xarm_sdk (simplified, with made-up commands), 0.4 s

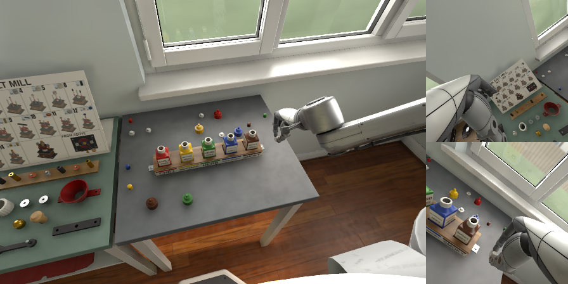R 543 -350 93, 0 1 -100, 100 0 0, 1, tips 16 38 134, 17 63 135, 7 48 72, -11 45 64. L 440 514 482, 0 0 -100, -100 0 0, 104, tips 9 10 133, 25 -112 135, 7 -113 135, -11 -113 131. Base. Head -13 51. Camera 127 -17 657, 61 -14 -78, -23 -97 0
right.set_servo_cartesian([543.4, -349.8, 92.9, 179.8, -0.3, 89.7])
right.set_gripper_position(10)
right.move_thumb(16.5, 37.7, 133.7)
right.move_index(17.1, 62.6, 134.9)
right.move_middle(6.9, 47.5, 71.6)
right.move_ring(-10.7, 45.2, 63.7)
left.set_servo_cartesian([440.2, 514.5, 482.2, 179.9, 0.0, -90.0])
left.set_gripper_position(850)
left.move_thumb(8.8, 9.9, 133.1)
left.move_index(24.9, -112.5, 134.8)
left.move_middle(6.5, -112.6, 135.3)
left.move_ring(-11.4, -113.2, 131.3)
base.move(0.0, 0.0, 0.0)
head.move(-13.1, 51.0)

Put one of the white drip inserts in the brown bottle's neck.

right.set_servo_cartesian([568.3, -275.7, 139.1, 180.0, -0.2, 89.8])
right.set_gripper_position(0)
right.move_thumb(16.5, 41.1, 132.7)
right.move_index(17.6, 59.6, 134.0)
right.move_middle(6.8, 47.6, 71.9)
right.move_ring(-10.6, 44.9, 64.0)
left.set_servo_cartesian([440.9, 514.9, 481.3, 179.9, -0.1, -90.0])
base.move(-0.1, -0.1, 0.0)
